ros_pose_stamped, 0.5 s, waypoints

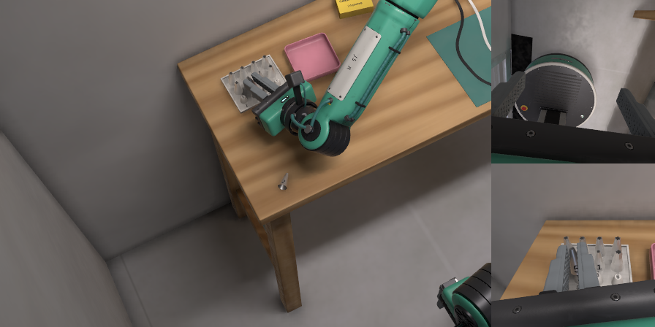R 572 -647 838, 25 -92 -30, -96 -27 2, 11. L 500 -37 929, 0 0 -100, 0 -100 0, 110. Camera 817 134 2186, -11 -42 -90, -90 43 -10
right_pose: {position: {x: 0.5715, y: -0.6468, z: 0.8377}, orientation: {x: 0.644, y: -0.484, z: 0.468, w: 0.363}}
right_gripper: {position: 0.0106}
left_pose: {position: {x: 0.4996, y: -0.0370, z: 0.9287}, orientation: {x: -1.000, y: -0.001, z: 0.001, w: 0.001}}
left_gripper: {position: 0.1100}

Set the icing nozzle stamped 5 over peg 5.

right_pose: {position: {x: 0.5717, y: -0.6466, z: 0.8157}, orientation: {x: 0.644, y: -0.482, z: 0.470, w: 0.363}}
right_gripper: {position: 0.0089}
left_pose: {position: {x: 0.4995, y: -0.0367, z: 0.9288}, orientation: {x: -1.000, y: -0.001, z: 0.001, w: 0.001}}
